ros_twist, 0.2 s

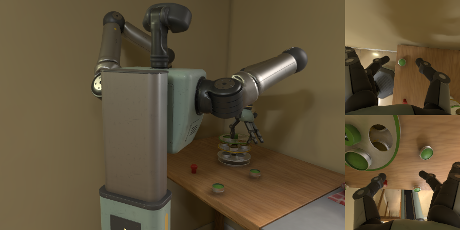R 516 -209 170, -14 7 -99, -38 -92 -1, 75, tips 0 -47 145, 23 101 130, 0 45 147, -23 99 133. L 497 277 300, 24 44 -87, 87 -49 0, 59, tips 0 40 145, 23 -101 131, 0 -38 147, -23 -102 129. Base. Camera -836 -468 582, 88 41 -22, 42 -91 1

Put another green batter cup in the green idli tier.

right_twist: {linear: {x: -0.073, y: -0.133, z: -0.171}, angular: {x: -0.10, y: -0.31, z: 0.68}}
right_gripper: {position: 0.076}
right_thumb: {thumb_x: 0.000, thumb_y: 0.000, thumb_z: 0.000}
right_index: {index_x: 0.000, index_y: 0.001, index_z: -0.005}
right_middle: {middle_x: 0.000, middle_y: 0.000, middle_z: 0.000}
right_ring: {ring_x: 0.000, ring_y: -0.006, ring_z: 0.010}
left_twist: {linear: {x: -0.002, y: -0.002, z: 0.001}, angular: {x: 0.00, y: 0.00, z: 0.00}}
left_gripper: {position: 0.060}
left_thumb: {thumb_x: 0.000, thumb_y: 0.000, thumb_z: 0.000}
left_index: {index_x: 0.000, index_y: 0.000, index_z: 0.000}
left_middle: {middle_x: 0.000, middle_y: 0.000, middle_z: 0.000}
left_ring: {ring_x: 0.000, ring_y: 0.000, ring_z: 0.000}
cmd_vel: {linear: {x: 0.000, y: 0.000}, angular: {z: 0.00}}
